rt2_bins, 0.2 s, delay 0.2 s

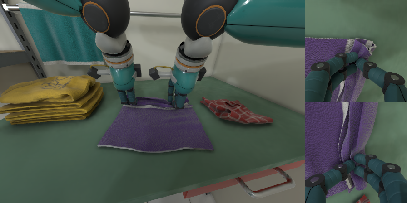R 500 -72 893, 48 2 -88, 88 4 48, 0, tips 0 -11 145, 12 5 147, -12 3 147. L 509 70 897, 47 0 -88, 88 3 47, 0, tips 0 9 146, 12 -5 146, -12 -5 147. Base. Head 0 30. Camera 199 0 1062, 87 0 -50, 0 -100 0

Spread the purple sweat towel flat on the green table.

0 131 128 132 127 124 128 255 128 128 128 128 128 128 128 128 128 130 128 133 128 123 128 255 128 128 128 128 128 128 128 128 128 128 128 128 128 128
